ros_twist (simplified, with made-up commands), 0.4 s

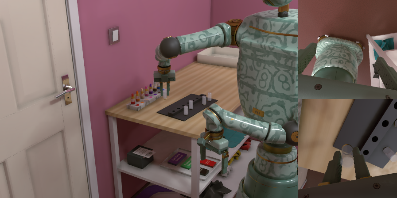R 223 -556 107, -1 -1 -100, -83 56 0, 21. L 385 -4 17, 0 0 -100, 0 -100 0, 110. Base. Camera 1239 897 801, -49 -78 -38, -84 55 -4

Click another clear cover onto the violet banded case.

right_twist: {linear: {x: -0.052, y: -0.221, z: 0.052}, angular: {x: -0.08, y: 0.06, z: 0.00}}
right_gripper: {position: 0.000}
left_twist: {linear: {x: 0.000, y: 0.000, z: 0.000}, angular: {x: 0.00, y: 0.00, z: 0.00}}
left_gripper: {position: 0.110}
cmd_vel: {linear: {x: 0.000, y: 0.000}, angular: {z: 0.000}}
